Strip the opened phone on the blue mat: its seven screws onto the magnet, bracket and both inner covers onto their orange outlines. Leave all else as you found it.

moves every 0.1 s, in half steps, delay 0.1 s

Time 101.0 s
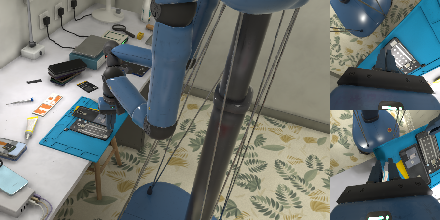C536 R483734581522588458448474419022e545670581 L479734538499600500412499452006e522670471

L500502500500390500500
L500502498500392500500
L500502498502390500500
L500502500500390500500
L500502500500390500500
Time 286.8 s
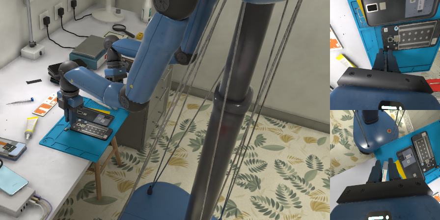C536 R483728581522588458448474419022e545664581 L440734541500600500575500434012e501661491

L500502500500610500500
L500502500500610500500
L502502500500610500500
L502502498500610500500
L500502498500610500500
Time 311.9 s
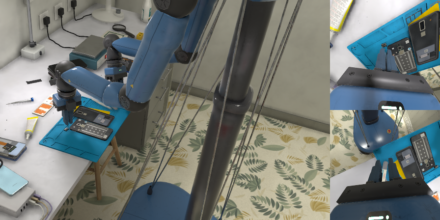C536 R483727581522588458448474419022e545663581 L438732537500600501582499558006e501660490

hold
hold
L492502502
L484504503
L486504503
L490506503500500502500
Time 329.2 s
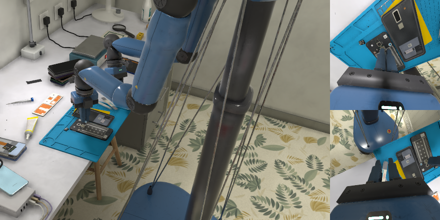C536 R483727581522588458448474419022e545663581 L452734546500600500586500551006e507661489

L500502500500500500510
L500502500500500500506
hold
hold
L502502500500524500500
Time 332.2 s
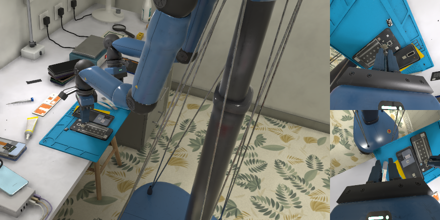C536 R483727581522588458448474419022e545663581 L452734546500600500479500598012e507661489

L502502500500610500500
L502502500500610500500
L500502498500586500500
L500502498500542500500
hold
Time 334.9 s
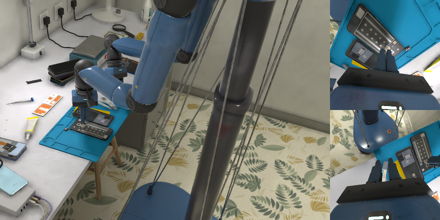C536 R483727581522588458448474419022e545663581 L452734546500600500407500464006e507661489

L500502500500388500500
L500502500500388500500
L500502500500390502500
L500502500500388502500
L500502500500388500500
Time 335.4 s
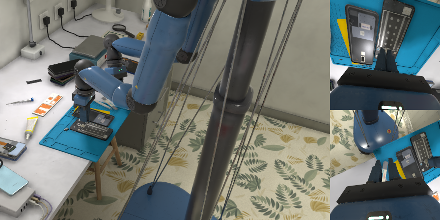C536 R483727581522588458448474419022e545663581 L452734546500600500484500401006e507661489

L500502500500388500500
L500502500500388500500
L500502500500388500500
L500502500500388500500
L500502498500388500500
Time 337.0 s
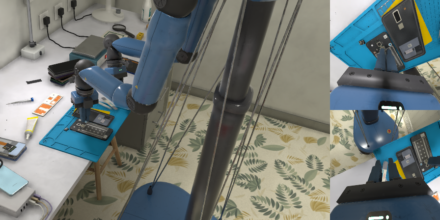C536 R483727581522588458448474419022e545663581 L452734546500600500586500552011e507661489

hold
L502502498500506500500
L502502498500546500500
L500502500500588500500
L500502500500606500500
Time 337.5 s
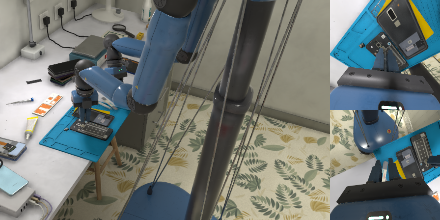C536 R483727581522588458448474419022e545663581 L452734546500600500595500530012e507661489

L500502500500610500500
L500502500500610498500
L500502498500610498500
L500502498500612500500
L502502500500612500500
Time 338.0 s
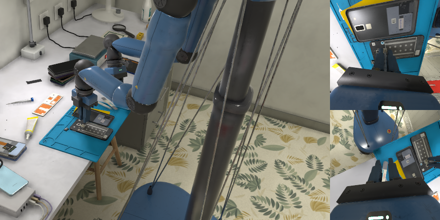C536 R483727581522588458448474419022e545663581 L452734546500600500575500433012e507661489

L502502500500610500500
L500502500500610500500
L500502500500612500500
L500502500500612500500
L500502498500610500500
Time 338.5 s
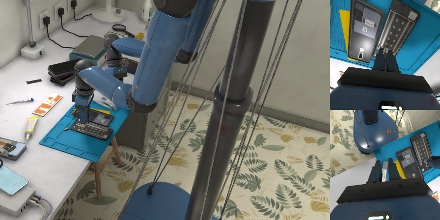C536 R483727581522588458448474419022e545663581 L452734546500600500480500402012e507661489

L500502498500610500500
L502502500500612500500
L502502500500612500500
L500502500498612500500
L500502500498610500500
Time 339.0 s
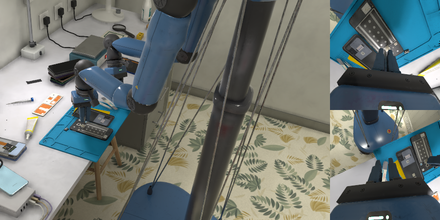C536 R483727581522588458448474419022e545663581 L452734546500600500405500469012e507661489

L502502500500610500500
L502502498500610500500
L500502498500612500500
L500502500500612500500
L500502500500610500500
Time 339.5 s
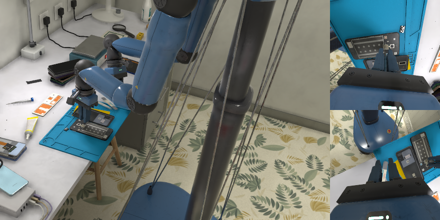C536 R483727581522588458448474419022e545663581 L452734546500600500433500574012e507661489

L500502500500610500500
L500502500500612500500
L500502500500612500500
L500502498500610500500
L500502498500602500500
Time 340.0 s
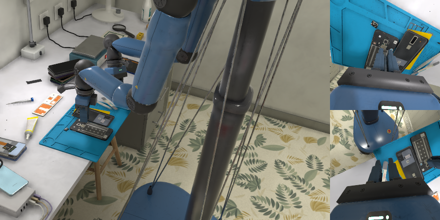C536 R483727581522588458448474419022e545663581 L452734546500600500520500598012e507661489

L502502500500564500500
L502502500500524500500
hold
L500502500500500500487
hold
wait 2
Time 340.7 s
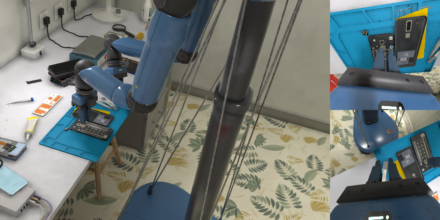C536 R483727581522588458448474419022e545663581 L452734546500600500556500583012e507661489

hold
hold
L500502498500492500500
L500502498500454500500
L502502500500412500500
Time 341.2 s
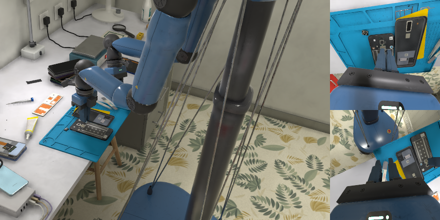C536 R483727581522588458448474419022e545663581 L452734546500600500554500584006e507661489

L502502500500394500500
L500502500500390500500
L500502500500388498500
L500502500500388498500
L502502500500388500500
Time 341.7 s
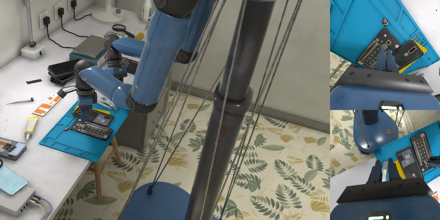C536 R483727581522588458448474419022e545663581 L452734546500600500464500593006e507661489

L502502500500388500500
L502502500500388500500
L500502500500390500500
L500502500500390500500
L500502500500388500500
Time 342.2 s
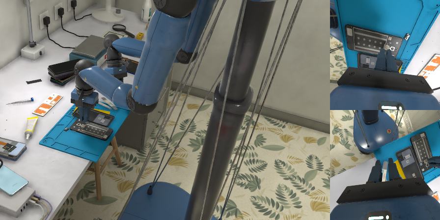C536 R483727581522588458448474419022e545663581 L452734546500600500401500516006e507661489

L500502500500388500500
L500502500502390500500
L500502500502388500500
L500502500500388500500
L500502500500388500500
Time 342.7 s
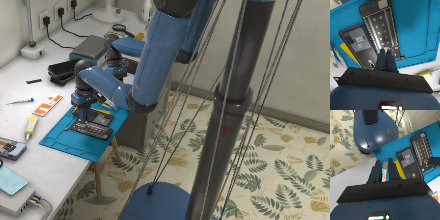C536 R483727581522588458448474419022e545663581 L452734546500600500437500422006e507661489

L500502500500390500500
L500502500500390500500
L500502500500388500500
L500502500500388500500
L500502500500388500500
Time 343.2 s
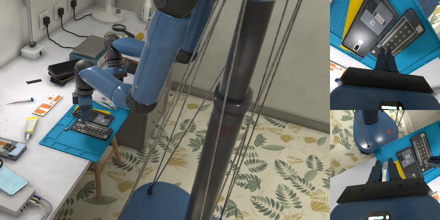C536 R483727581522588458448474419022e545663581 L452734546500600500536500407006e507661489

L500502500500388500500
L500502500500390500500
L500502500500390502500
L500502500500388502500
L500502500500388500500
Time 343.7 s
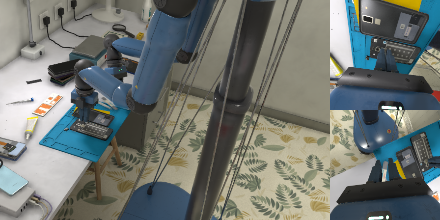C536 R483727581522588458448474419022e545663581 L452734546500600500599500484006e507661489

L500502500500396500500
L500502500500436500500
L500502500500476500500
hold
hold
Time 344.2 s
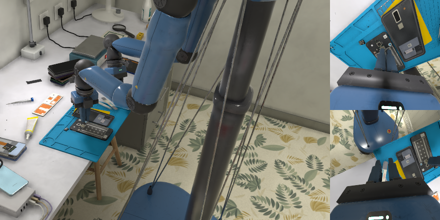C536 R483727581522588458448474419022e545663581 L452734546500600500586500552006e507661489

L500502498500500500510
L500502498500500500506
hold
hold
hold
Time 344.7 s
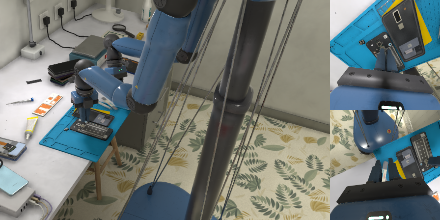C536 R483727581522588458448474419022e545663581 L452734546500600500585500552012e507661489

hold
L500502500500508500500
L500502500500546500500
L502502500500588500500
L502502500500608500500
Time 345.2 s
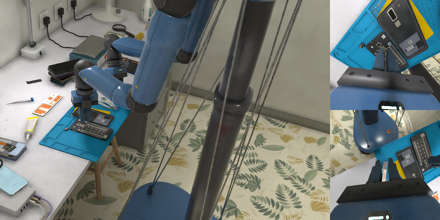C536 R483727581522588458448474419022e545663581 L452734546500600500595500530012e507661489

L500502500500610500500
L500502500500610500500
L500502500500612500500
L500502500500612500500
L500502500500610500500
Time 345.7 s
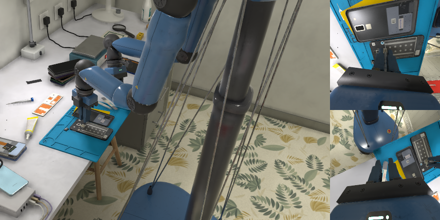C536 R483727581522588458448474419022e545663581 L452734546500600500567500426012e507661489

L500502498500610500500
L500502498500612500500
L502502500500612500500
L502502500498610500500
L500502500498610500500
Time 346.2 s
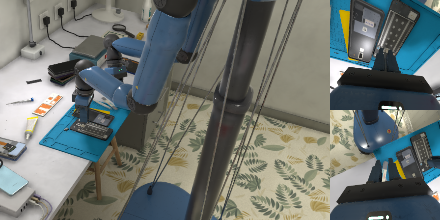C536 R483727581522588458448474419022e545663581 L452734546500600500479500402012e507661489

L500502500500612498500
L500502500500610498500
L500502500500610500500
L500502498500612500500
L502502498500612500500
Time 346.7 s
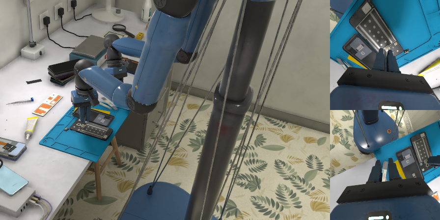C536 R483727581522588458448474419022e545663581 L452734546500600500405500468012e507661489

L502502500500612500500
L500502500500610500500
L500502500500610500500
L500502500500612500500
L500502500500612500500
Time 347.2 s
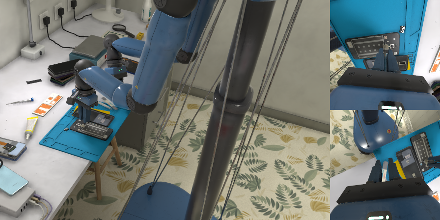C536 R483727581522588458448474419022e545663581 L452734546500600500432500574012e507661489

L500502500500610500500
L500502500500610500500
L500502500500612500500
L502502498500612500500
L502502498500604500500
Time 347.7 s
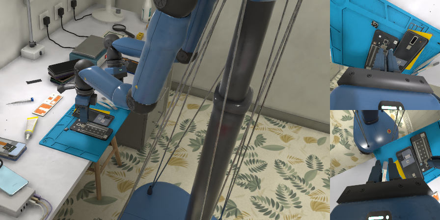C536 R483727581522588458448474419022e545663581 L452734546500600500520500598012e507661489

L500502500500564500500
L500502500500524500500
hold
L500502500500500500488
hold
hold
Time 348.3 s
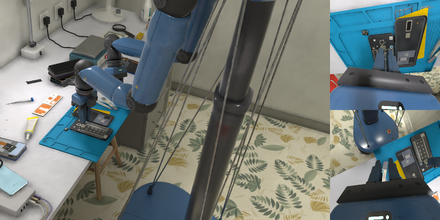C536 R483727581522588458448474419022e545663581 L452734546500600500556500583012e507661489

hold
hold
hold
L502502500500492500500
L502502500500454500500
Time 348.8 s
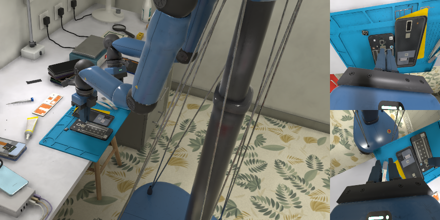C536 R483727581522588458448474419022e545663581 L452734546500600500555500583006e507661489

L500502500500412500500
L500502500500392500500
L500502500500390500500
L500502500500390500500
L500502500500388500500
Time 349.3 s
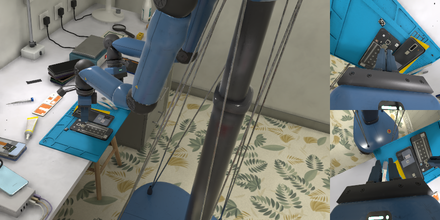C536 R483727581522588458448474419022e545663581 L452734546500600500464500593006e507661489

L500502500500388500500
L500502500500388500500
L500502500500388500500
L500502500500390500500
L500502500500390500500
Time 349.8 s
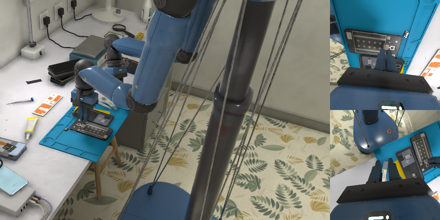C536 R483727581522588458448474419022e545663581 L452734546500600500403500525006e507661489

L502502500500388500500
L502502498500388500500
L500502498500390500500
L500502500500390500500
L500502500500388500500
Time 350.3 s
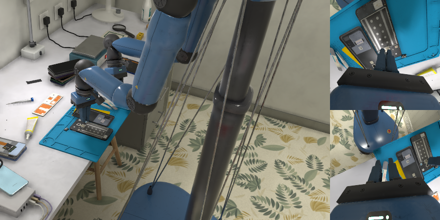C536 R483727581522588458448474419022e545663581 L452734546500600500437500422006e507661489

L500502500500388500500
L500502500500390500500
L500502500500390500500
L500502500500390500500
L500502500500390500500
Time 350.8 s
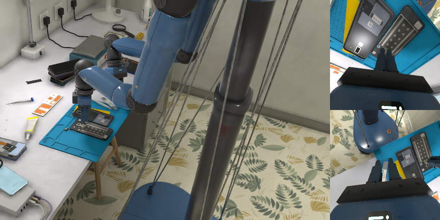C536 R483727581522588458448474419022e545663581 L452734546500600500536500407006e507661489

L500502498500388500500
L500502498500388500500
L500502500500390500500
L502502500500390500500
L502502500500390500500
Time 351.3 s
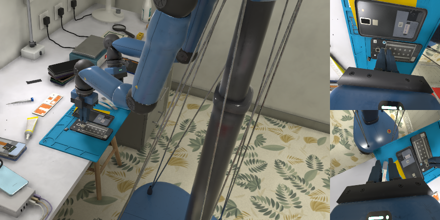C536 R483727581522588458448474419022e545663581 L452734546500600500599500484006e507661489

L500502500500390500500
L500502500500398500500
L500502500500436500500
L500502500500478500500
L500500500500496500500
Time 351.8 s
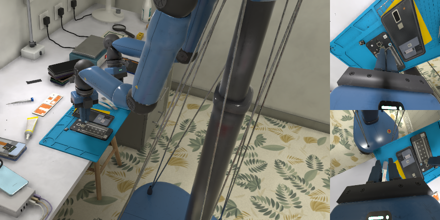C536 R483727581522588458448474419022e545663581 L452734546500600500586500551006e507661489

hold
hold
hold
hold
L500498500
hold
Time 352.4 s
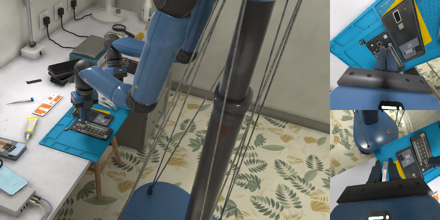C536 R483727581522588458448474419022e545663581 L452734546500600500585500552006e507661489

hold
hold
hold
hold
hold
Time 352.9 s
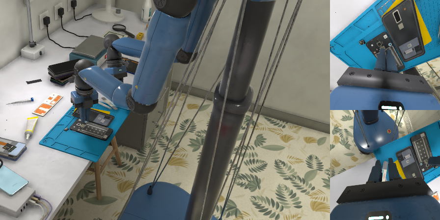C536 R483727581522588458448474419022e545663581 L452734546500600500585500552006e507661489

hold
hold
L502500500
hold
L500500500
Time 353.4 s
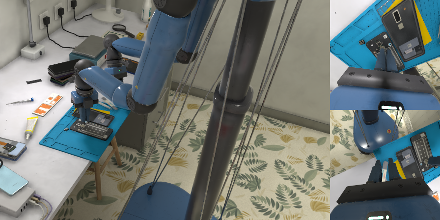C536 R483727581522588458448474419022e545663581 L452734546500600500585500552006e507661489

hold
hold
hold
hold
hold
hold
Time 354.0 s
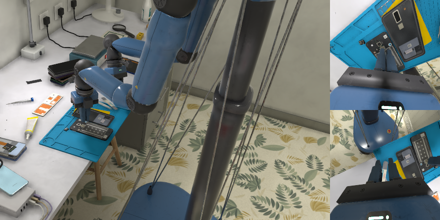C536 R483727581522588458448474419022e545663581 L452734546500600500585500552006e507661489

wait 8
R500498500 L500498500
R500492500e500492500 L500492500e500492500
R500488500e500488500 L500488500e500488500
hold
hold
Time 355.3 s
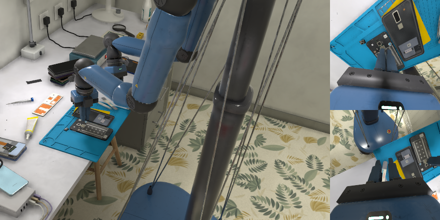C536 R483725581522588458448474419022e545661581 L452732546500600500585500552006e507660489

hold
hold
L485496489500498500500
L469492480500496500500
L456492475500494500500
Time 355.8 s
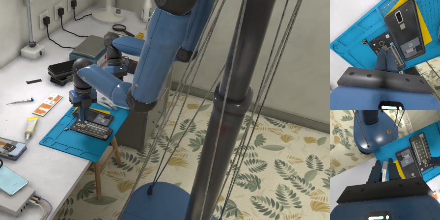C536 R483725581522588458448474419022e545661581 L449731544500600500585500553006e506659489

L452498471498494500500
L456500473498494500500
L465500478500496502500
L475502485
L486502493500498500500
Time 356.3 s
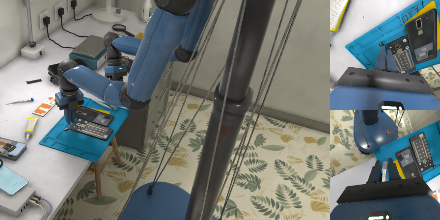C536 R483725581522588458448474419022e545661581 L439731538500600500582500557006e502659489

L494502496
hold
hold
hold
L496500504
L491502511
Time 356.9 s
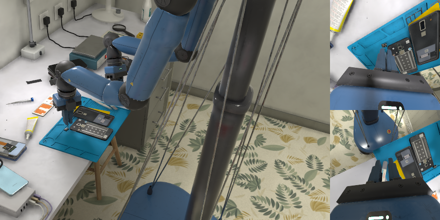C536 R483725581522588458448474419022e545661581 L437732537500600500582500557006e500658490

L491504511
L492506506
L496506502
L500506500
L500504500
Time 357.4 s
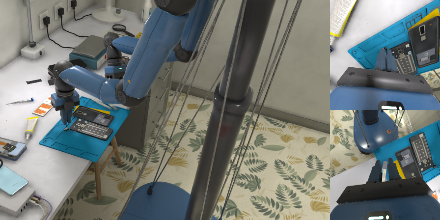C536 R483725581522588458448474419022e545661581 L436734539500600500582500557006e498657492

L500504500
hold
L500502500
hold
hold
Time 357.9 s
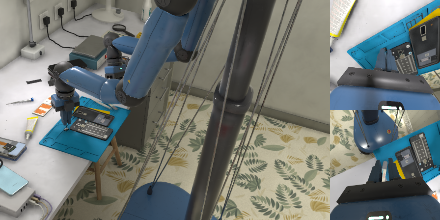C536 R483725581522588458448474419022e545661581 L436734539500600500582500557006e498657492

L500500500
L500496500
L500494500
L502492502
L511490517
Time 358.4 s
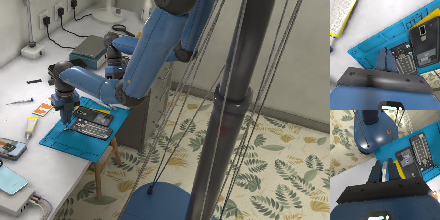C536 R483725581522588458448474419022e545661581 L435734539500600500582500557006e498657492

L518492535
L518496541
L516498537
L509504521
L502510506
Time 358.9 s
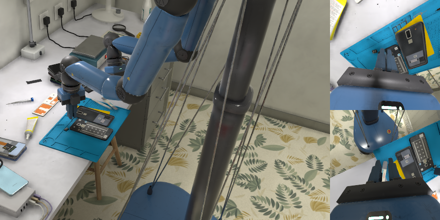C536 R483725581522588458448474419022e545661581 L440732547500600500582500557006e498657495

L502512498
L502508498
L504504498
L506502500
L506500498
